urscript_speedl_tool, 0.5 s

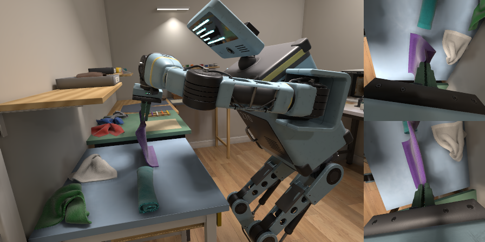R -192 195 988, -16 95 -26, -96 -21 -19, 4. L -161 194 832, -22 97 7, -96 -21 -18, 3. Base. Camera 1162, -1 25 97, 100 5 0

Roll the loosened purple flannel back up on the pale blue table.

speedl(in_tool([-0.003, -0.024, 0.014, 0.00, 0.00, 0.00]), a=5) # right
rq_move(243) # right
speedl(in_tool([0.000, -0.024, 0.008, 0.00, 0.00, 0.00]), a=5) # left
rq_move(255) # left
set_base([0.000, 0.000, 0.000])
